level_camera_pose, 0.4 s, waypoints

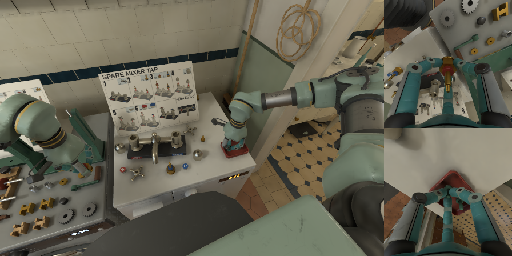R 172 597 414, 0 100 0, 83 0 55, 7, tips 0 -11 147, 10 6 147, -9 5 147. L -350 480 246, 0 100 0, -95 0 -30, 24, tips 0 20 147, 18 -10 146, -18 -10 147. Base. Head -22 49. Camera 1485, 0 75 66, 100 0 0
R543649354500600500583500555007t500500500i500500500m500500500 L413620311500600500405500470024t500500500i500500500m500500500 B500500500 E500500

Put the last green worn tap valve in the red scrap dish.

R543644354500600500583500556025t500491500i508505500m491506500 L413620312500600500405500470009t499483492i485510492m518513489
